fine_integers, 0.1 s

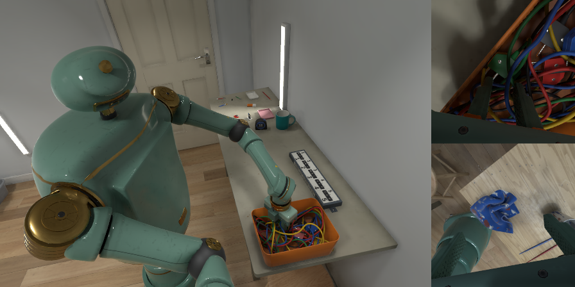R 387 -418 207, 0 0 -100, 0 -100 0, 110. L 448 130 39, 0 1 -100, 77 -64 -1, 29. Base. Camera 453 -424 839, -28 76 -59, 96 24 -14
38741,-41760,20691,31415,-2,-2,11000,44811,12969,3912,-28367,-13274,-119,2948,0,0,0

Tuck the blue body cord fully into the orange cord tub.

38760,-41776,20668,31418,-2,-2,11000,44882,12927,4562,-28348,-13334,-120,2964,6,-16,-2
